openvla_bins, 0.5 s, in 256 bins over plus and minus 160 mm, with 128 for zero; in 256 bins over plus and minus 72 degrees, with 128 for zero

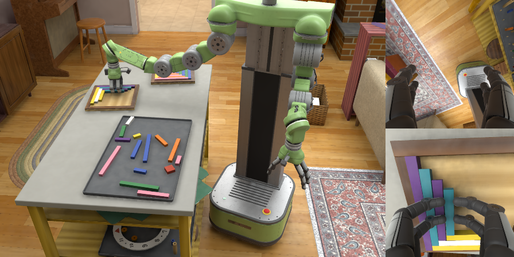R -424 -211 2118, 2 82 57, 1 57 -82, 12, tips 18 -15 130, 18 13 130, -18 14 130, -18 -15 130. L 380 191 1499, 2 83 56, -80 -32 50, 126, tips 18 74 147, 18 -74 147, -18 -74 147, -18 74 147. Base. Camera 1848, -2 -82 -57

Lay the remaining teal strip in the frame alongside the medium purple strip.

127 128 129 128 128 128 18 128 126 130 128 132 130 128 133 131 128 122 132 128 128 128 128 128 128 255 128 128 128 128 128 128 128 128 128 128 128 128 128 128 128
